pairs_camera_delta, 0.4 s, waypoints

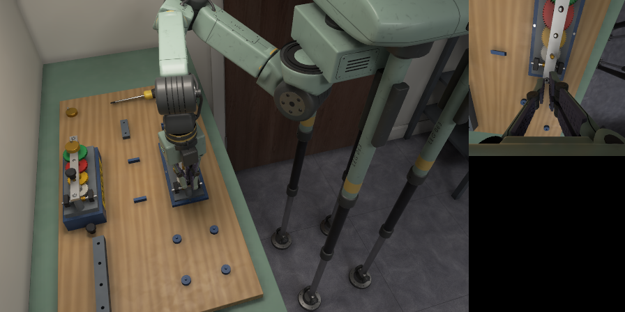R -107 54 887, 0 67 74, 90 -32 30, 8. Base. Camera 791, 1 -67 -74

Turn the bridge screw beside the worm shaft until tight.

position x=+0 y=-1 z=-1 grip=+6 | base forward=+0 left=+0 turn_left=+0.0
